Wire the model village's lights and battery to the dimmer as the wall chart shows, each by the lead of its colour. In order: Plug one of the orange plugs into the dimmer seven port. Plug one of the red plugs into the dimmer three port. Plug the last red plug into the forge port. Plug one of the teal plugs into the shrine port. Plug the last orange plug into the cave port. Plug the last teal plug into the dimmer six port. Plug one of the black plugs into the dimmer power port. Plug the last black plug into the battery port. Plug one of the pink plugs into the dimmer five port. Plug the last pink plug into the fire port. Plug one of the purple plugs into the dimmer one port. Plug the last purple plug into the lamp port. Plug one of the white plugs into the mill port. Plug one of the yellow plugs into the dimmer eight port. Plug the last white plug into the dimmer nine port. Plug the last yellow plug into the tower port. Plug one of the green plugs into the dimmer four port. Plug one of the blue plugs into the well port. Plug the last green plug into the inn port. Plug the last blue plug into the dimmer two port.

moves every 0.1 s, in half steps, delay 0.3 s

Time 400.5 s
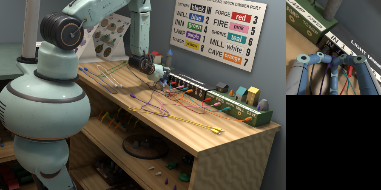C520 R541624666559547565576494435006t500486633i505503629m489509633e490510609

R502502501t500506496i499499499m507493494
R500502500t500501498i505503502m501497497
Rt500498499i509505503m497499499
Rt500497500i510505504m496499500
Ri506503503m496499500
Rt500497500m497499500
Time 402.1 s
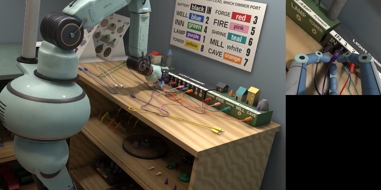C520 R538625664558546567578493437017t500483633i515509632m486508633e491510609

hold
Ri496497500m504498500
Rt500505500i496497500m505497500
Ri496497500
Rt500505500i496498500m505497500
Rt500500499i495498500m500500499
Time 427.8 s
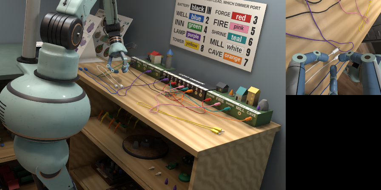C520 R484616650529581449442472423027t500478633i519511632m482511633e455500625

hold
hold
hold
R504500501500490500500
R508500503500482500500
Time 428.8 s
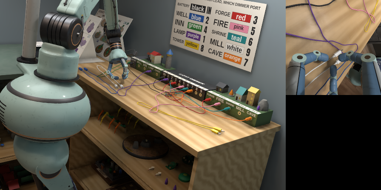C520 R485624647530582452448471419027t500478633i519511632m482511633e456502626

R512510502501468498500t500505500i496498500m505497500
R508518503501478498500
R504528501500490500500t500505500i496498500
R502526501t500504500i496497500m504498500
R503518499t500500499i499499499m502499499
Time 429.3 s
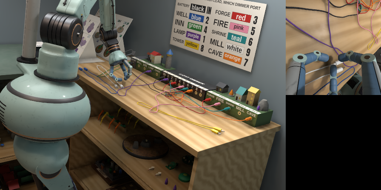C520 R489626648544582463476471407023t500481633i517510633m483510633e454500625

R500508500t500502498i496498498m505497497
Rt500500499i499499499m502499499
Rt500503499i496498498m504498498
Rt500504498i495497497m505497497
Rt500500501i500500501m500500501
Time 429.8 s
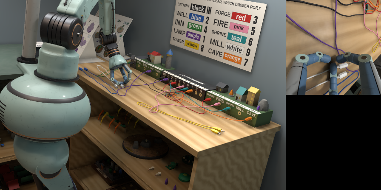C520 R489631648545582464478471407014t500484632i514508632m488507632e455503627

R500502500m498501502
R499502502500498500500t500499502m496502503
R498502510
R497502520i500500501m498501501
R496500528
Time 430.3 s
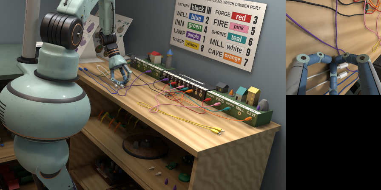C520 R489631648545582464478471407009t500486632i511506632m491506632e455503627

R495500532m498500500
R494500534
R494500534m498500500
R495500532
R494500534m499500501
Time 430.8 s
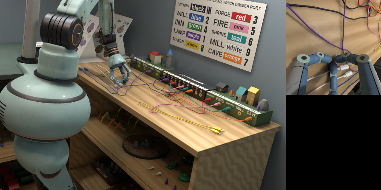C520 R488631655545582465479471407011t500487632i512507633m489507632e454506629

R495500532
R495500530t500494500i505503500m494502501
R498490518t500492500i507504500m491504500
R499478508m490504500
R499468502m495503500
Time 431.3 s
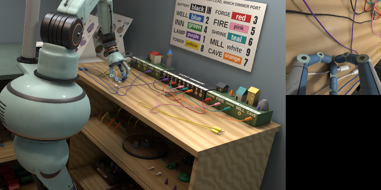C520 R487631663545582464479471407012t500486632i512507633m488508633e452510632

R500464500m500501500
R500476500
R500492500m502499500
hold
hold
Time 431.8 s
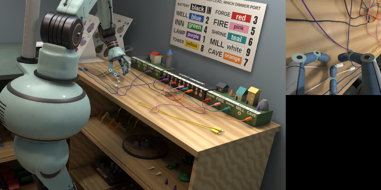C520 R486624665545582465479472406028t500479632i518510633m480512633e451507631

R495486502
R489470507500502500500
R487460508500512500500
R485460507501524498500
R489476500501542498500
R492492493501556498500
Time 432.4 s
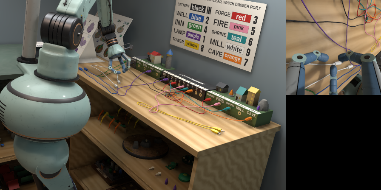C520 R485620666545582465478471407027t500478632i519510633m481511633e450504629

R495504490498560499500
R496508488500558500500
R497522486500544500500
R498534487500530500500
R500536489500516500500
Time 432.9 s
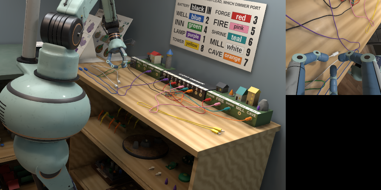C520 R482615665528582450443472423027t500478632i519510633m481511633e452507630

R499528491
R499516496
hold
R500500500
hold
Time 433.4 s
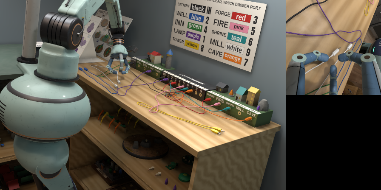C520 R481623662515582444425473439027t500478632i519510633m481511633e457513632

R499502497
R502506482499500502500
R505512463
R506518460
R506522466501498503500
R508524479
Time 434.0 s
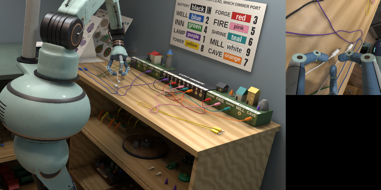C520 R481624660515582444426472439027t500478632i519510633m481511633e457513632

R510520491500500500500
R516512502
R519504507
R511504506
R501506504
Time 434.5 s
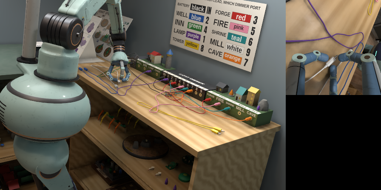C520 R483629653514582445426471439027t500478632i519510633m481511633e460512631

R494508506
R490508505
hold
hold
Rt500499501m499500500
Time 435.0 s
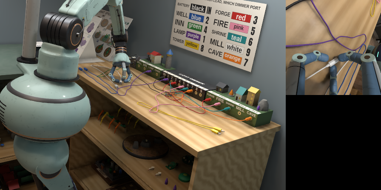C520 R485631654514582445426472439026t500479632i519510633m481511633e461514632

hold
R497506501497502501500
R496506501497512501500
R494506498497524501500t500498501m498500500
R495506496497530501500
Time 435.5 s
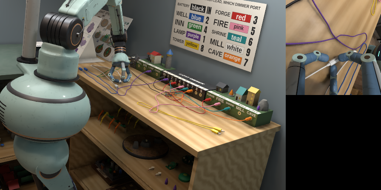C520 R484631655515583445426473439026t500479632i519510633m482511632e460514632

R498508493497530501500t500505501i495498500m503497501
R500508494498520499500
Rt500505500i495498500m503497500
Rt500504500i495497500m504496500
R501506496497500501500t500504500i496497500m504496500
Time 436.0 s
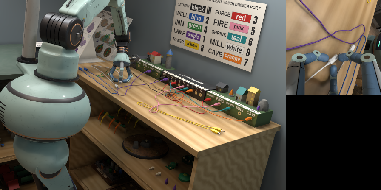C520 R483631655504582443415473455026t500479632i518510633m482511632e463516632

Rt500504500i496497500
Rt500499500i500500499m501498500
Rt500501499i497498498m502498498
R499504497t500502497i495497496m504497496
R499496497t500503498i495497497
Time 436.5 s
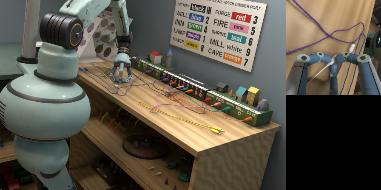C520 R483631654502582443414473458012t500486633i512507633m488508633e464517632

R501488498m504496497
R500478500t500503498i498499500
R500472500i500501501
R500472500i501501502
R500476500
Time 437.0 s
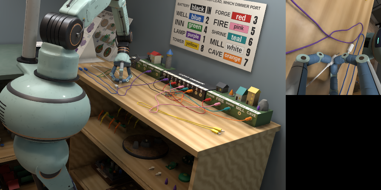C520 R483630654502582443414472458009t500486632i509505630m489508632e464516631

R500486500
hold
hold
R500500500
hold
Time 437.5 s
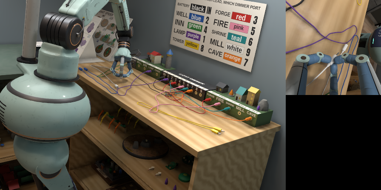C520 R483624654502582443414472458010t500486632i509505631m489508633e463512629

R504494499m503495496
R512486496498498499500
R525474490498492495500
R538458484497488490500
R546448474493480483500
R549450465489468472500
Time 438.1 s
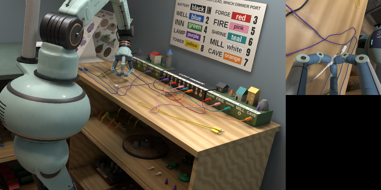C520 R485622653503581442414472457010t500486632i509506632m488508632e463511629

R551452455485458465500t500504498i500499500m504494496
R555454448485450460500t500504497i499499500m505494495
R558458445484444462500
R562458442483442466500t500505497
R566460437485442471500m505493495
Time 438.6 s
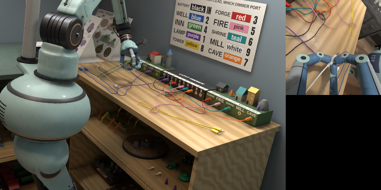C520 R500608644537572441424487436010t500486632i509505632m488508632e460501623

R570462432487442476500
R572466430492444482500
R572470430496450488500
R573474429501458492500
R575480429506464496500
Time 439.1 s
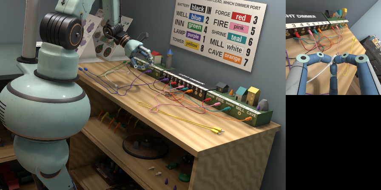C520 R519596628580550466465493407010t500486632i509505632m488508632e458488613

R575484429507468498500
R575488429508472501500
R575494429509476503500
R575498429509478503500
R577502430507478505500
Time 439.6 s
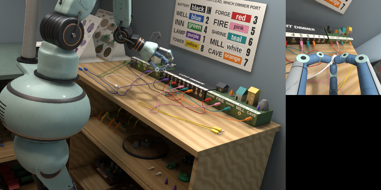C520 R540590610589546498499497400010t500486632i509505632m488507632e468478593

R578506431505476504500i501500500
R577512430501474504500
R578518431498474506500
R578522431494472504500
R578526431490468503500
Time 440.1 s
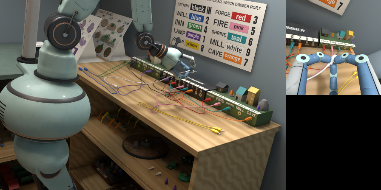C520 R562591591585548520521503402010t500486632i509505632m488507632e480477573

R578530431484466503500
R578536432479464505500
R576540432473462503500
R577546430466462500500
R575550434461462501500
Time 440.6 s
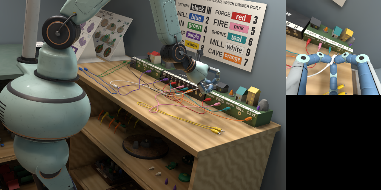C520 R583598573575555538548496412010t500486632i510505632m488507632e494485555

R572552441460462500500
R552546468464470500500
R521538508474480497500
R496530541484490496500
R486524557t500503497m505495495
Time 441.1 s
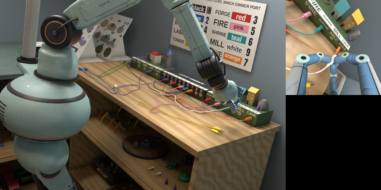C520 R603612556560569541575471440010t500486632i510505632m488507632e508502543

R493526555t500503498m504495496
R511534540i500501500
R520534526
R517526517
R510514508500500500500
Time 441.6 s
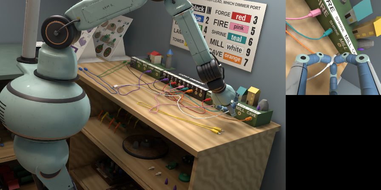C520 R603620567558572538578465448010t500486632i510505632m488507632e511507548

hold
R502500501t500503499i497498498m504497498
hold
hold
hold
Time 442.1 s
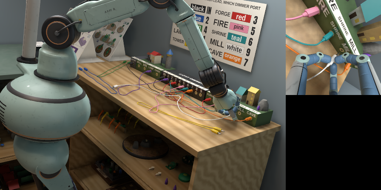C520 R606625570558572538578465448011t500486632i510506632m488507632e514512551

R508502503500498500500
R515502505
R515502505
R512500507
R507500505
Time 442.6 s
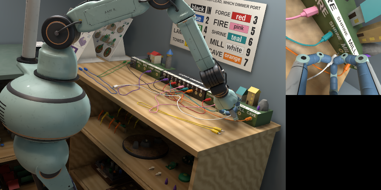C520 R608625570558572539578465449009t500486632i508504630m489508633e515513551

R505500504503500499500
R501500503507500492500
R499500502512500485500
R500498500514500479500
R502498501514498479500i500500501m503497498
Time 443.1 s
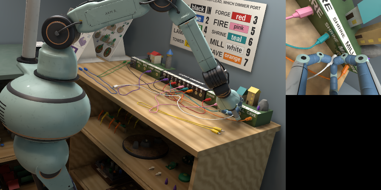C520 R610625571558572539578465448008t500486633i508504630m489508633e516515551

R502498501514500479500
R502498501514500479500
R502500501509500486500
hold
hold
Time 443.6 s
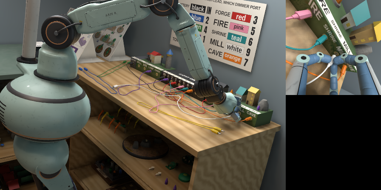C520 R610624572569554548571458443009t500486633i508504630m488508633e517518548

Rt500504498i498499499m505496497
Rt500506497i496498498m507494495
Ri496498497m508494494
R503500503t500507496i496498497m509493494
R505500504t500508495i495497496m509493493
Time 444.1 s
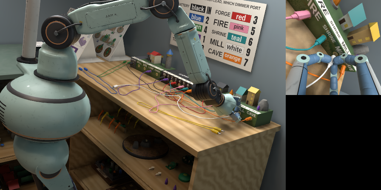C520 R610624572572550549569457442008t500486633i507504630m489508633e518520547

R507502505
R506502506
R506502506
hold
hold
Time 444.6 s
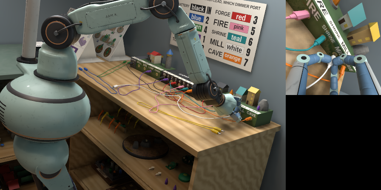C520 R611624572571550549570457442006t500486633i505503629m489509633e518520547

R503500503
hold
Rt500508495i497498498
R502500501t500506497i499499500m507494495
R500500500t500501499i505503503m501497498
Rt500498500i509505504m497499500
Rt500497500i510506504
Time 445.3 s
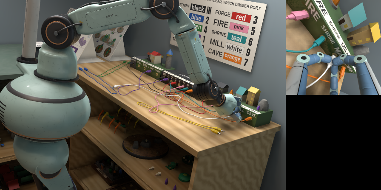C520 R611624572571550549570457442006t500486633i505503628m489509633e518520548

Rt500497500i506504502m496500500
Rm497500500
hold
R498500499t500501500
R489500494
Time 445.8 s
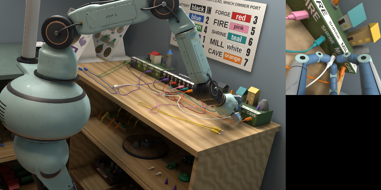C520 R611624572571550549570457442016t500483633i514508632m486508633e518520548

R483500488
R485502488500496500500
R492504493500492500500m501500500
R497504497
hold
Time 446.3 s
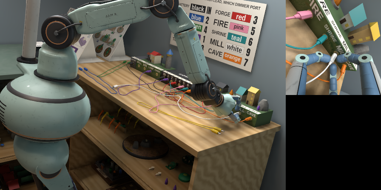C520 R609624571571550549570457443017t500484633i514509632m485508633e517519547

R500500500500498500500
Rt500505500i496497500m504497500
hold
Rt500505500i496497500m504497500
Rt500505500i496497500m505498500
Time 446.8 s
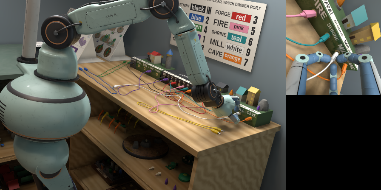C520 R608625570569550552572457445017t500484633i514509632m486508633e518520545

Rt500505500i496498500m505498500
Rt500500499i496498500m502499500
Rt500499499i495498500m500500499
Rt500503498i498499499m503498498
Rt500506498i496498497m506496496
